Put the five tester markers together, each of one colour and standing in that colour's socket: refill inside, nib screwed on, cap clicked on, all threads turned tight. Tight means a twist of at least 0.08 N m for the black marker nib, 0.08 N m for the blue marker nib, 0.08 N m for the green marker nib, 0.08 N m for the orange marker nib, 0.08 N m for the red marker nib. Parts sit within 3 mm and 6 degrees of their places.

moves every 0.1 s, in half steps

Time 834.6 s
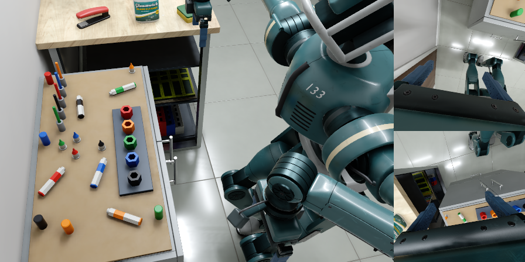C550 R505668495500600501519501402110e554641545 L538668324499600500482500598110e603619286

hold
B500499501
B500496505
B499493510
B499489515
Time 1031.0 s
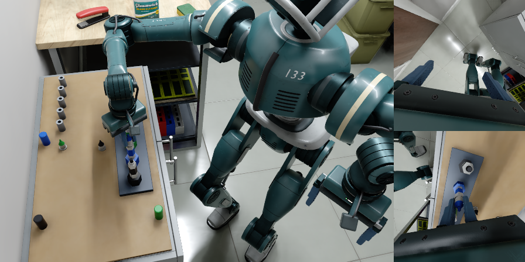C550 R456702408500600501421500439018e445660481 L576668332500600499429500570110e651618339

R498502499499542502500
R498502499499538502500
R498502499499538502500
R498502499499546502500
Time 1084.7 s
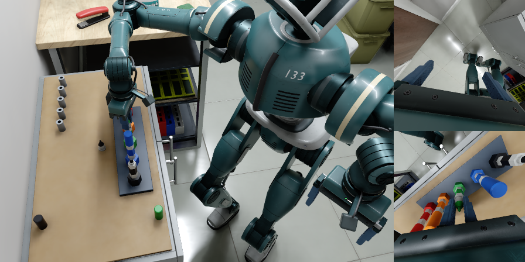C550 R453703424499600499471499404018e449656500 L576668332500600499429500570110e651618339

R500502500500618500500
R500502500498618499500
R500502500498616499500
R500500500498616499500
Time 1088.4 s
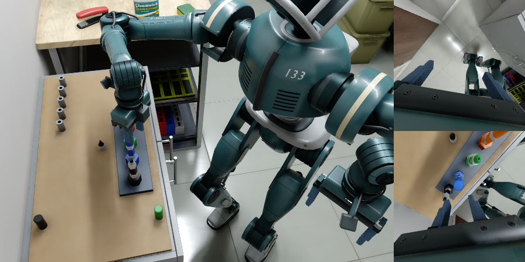C550 R464690400500600500537500593040e444653471 L576668332500600499429500570110e651618338

R553544385500432500500
R554546384500430500500
R552548387500432500500
R547556400498436499500
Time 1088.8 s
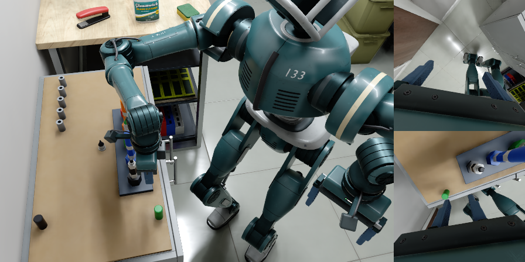C550 R476699375500600501486499599040e450657444 L576668332500600499429500570110e651618338

R535566423497446501500
R518574458497462501500
R505572487498480499500
R498546499498492499500
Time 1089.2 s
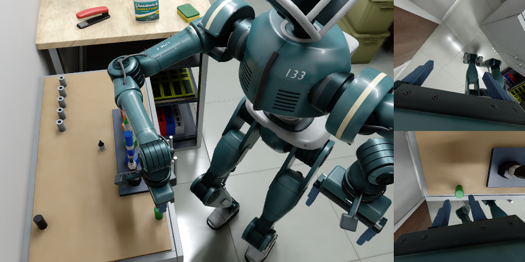C550 R481714364500600501457500590040e455663435 L576668332500600499429500570110e651618338

R497516501
hold
hold
R497522501
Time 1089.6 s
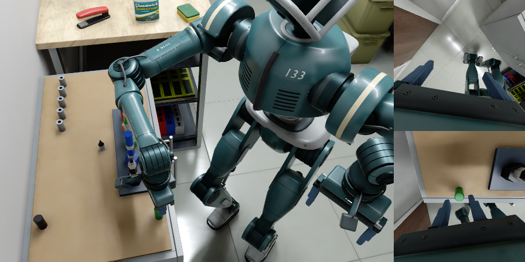C550 R480716364500600500456500590040e455664436 L576668332500600499429500570110e651618338

R497544501
R497550501
R498540499
R500524500
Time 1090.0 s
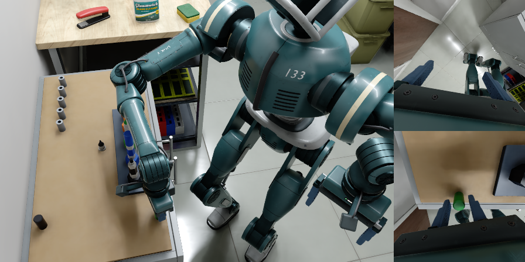C550 R480726364500600500456500590040e456668436 L576668332500600499429500570110e651618338

hold
hold
hold
R500500500500500500460
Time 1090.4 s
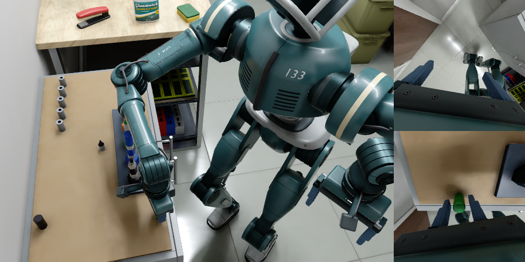C550 R480726364500600500456500590040e456669436 L576668332500600499429500570110e651618338

hold
hold
hold
hold
hold
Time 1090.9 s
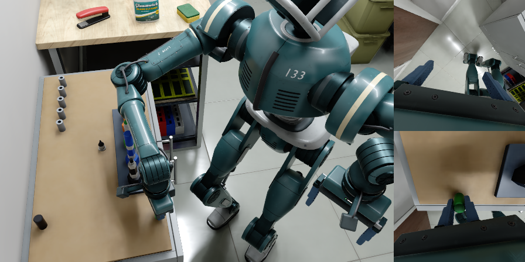C550 R480726364500600500456500590023e456669436 L576668332500600499429500570110e651618338

R500488504500498500500
R501468512500494500500
R503450536500484500500
R506444574500470500500
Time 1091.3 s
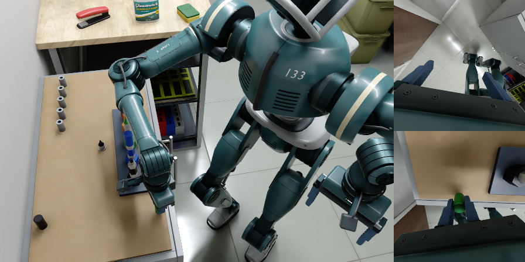C550 R480720368500600500451500587023e454666439 L576668332500600499429500570110e651618338

R505442600500460500500
R502438610501456498500
R494436613503454499500
R480434609503452499500
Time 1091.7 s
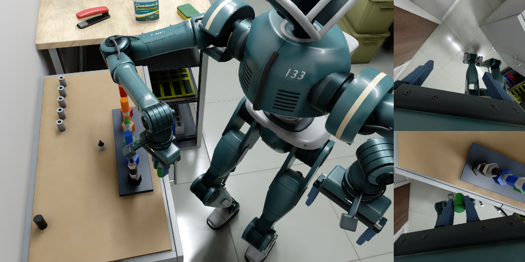C550 R480707391499600499426500567023e446659459 L576668332500600499429500570110e651618338

R461432602503452499500
R442432594503452499500
R427434585502452501500
R415436577502454501500
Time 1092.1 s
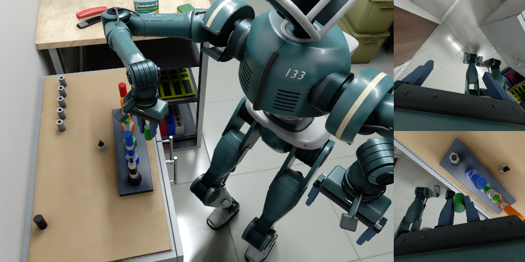C550 R468692412499600499407500536023e444651482 L576668332500600499429500570110e651618338

R419444565500460500500
R430456553500466500500
R451482537502474501500
R477518517502484501500
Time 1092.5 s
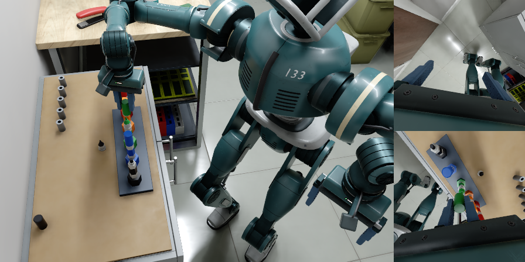C550 R453683424500600500401500511023e447648497 L576668332499600499429500570110e651618338

R494532503
R500520500500498500500
R500506500
hold
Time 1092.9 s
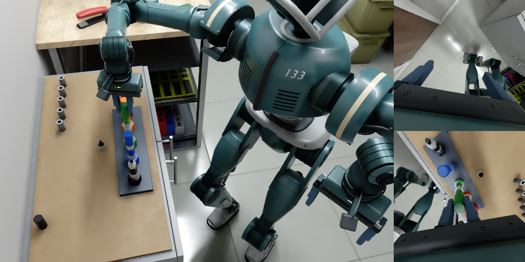C550 R453687425499600500400499507023e448649498 L576668332500600499429500570110e651618338

hold
R500520500
R500540500
R500548500
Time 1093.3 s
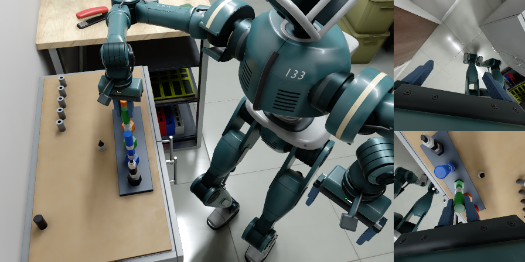C550 R452693425500600500400500508023e448651499 L576668332500600499429500570110e651618338

R500544500
R500538500
R502530501
R502522501
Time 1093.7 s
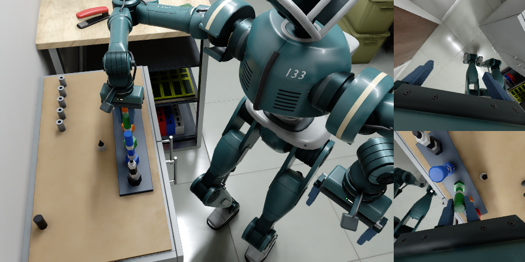C550 R453699424499600499400499508023e449653500 L576668332499600499429500570110e651618338

R499526502501500498500
R499526502
R499524502501498498500
R499512502501494498500
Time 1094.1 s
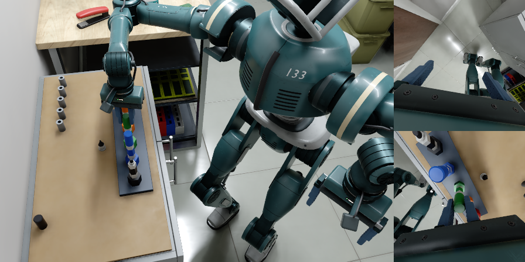C550 R453699424499600499400499506023e449653500 L576668332499600499429500570110e651618338

R499500502501490498500
R500498500
hold
hold
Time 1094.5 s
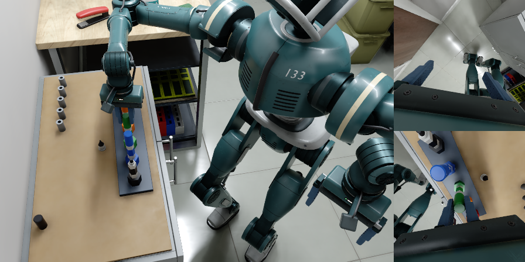C550 R453699424500600500400500503023e449653500 L576668332500600499429500570110e651618338

hold
R500498500500498500514
hold
R500500500500500500500
hold
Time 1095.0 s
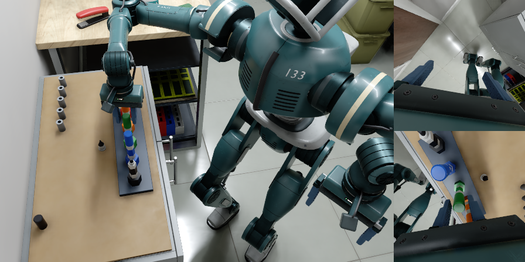C550 R453699424500600500400500502037e449653500 L576668332500600499429500570110e651618338

R500494500
R500464500
R498434499500496500500e495474493
R494420499500484500500
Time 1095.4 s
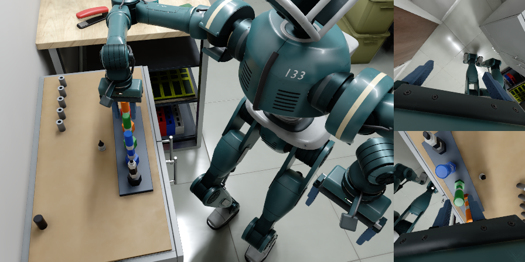C550 R452691424500600500400500501037e448650499 L576668332500600499429500570110e651618339

R485426499500472500500
R459476496500462500500
R431530497502454501500
R415566497502448501500
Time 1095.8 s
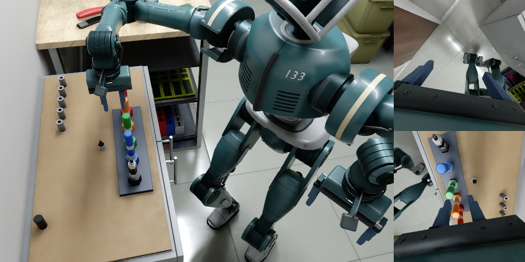C550 R444685424500600500404500473037e447649497 L576668332500600499429500570110e651618339

R414584495500444500500
R436606497500450500500
R464616499499460502500
R484604500499472502500
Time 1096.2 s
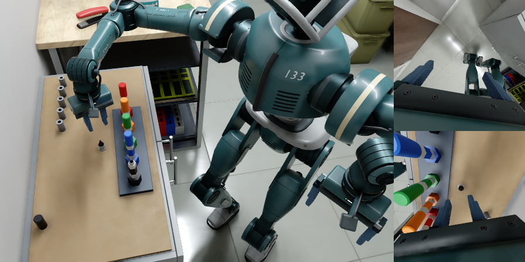C550 R430706423501600500420501441037e448655496 L575668332500600499429500570110e651618339

R496578500499484502500
R500542500
hold
hold
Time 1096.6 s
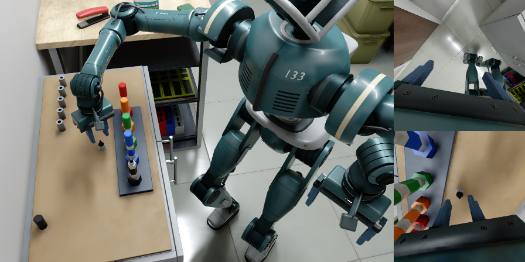C550 R429717423500600500424500435037e448658496 L576668332500600499429500570110e651618339

hold
R500526500
R497552501
R499560502
